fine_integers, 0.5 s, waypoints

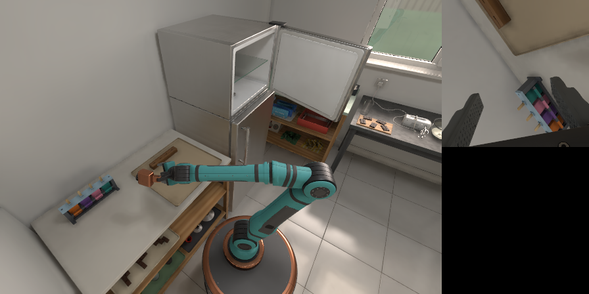R 457 260 1003, 79 22 -57, -61 20 -77, 80. Base. Camera -299 444 1835, 59 -44 -67, -60 -80 0
45738,26022,100330,-14980,16416,-5265,7971,0,0,0

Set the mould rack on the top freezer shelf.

49674,46783,94804,-15167,12478,-7738,7971,3,-5,2
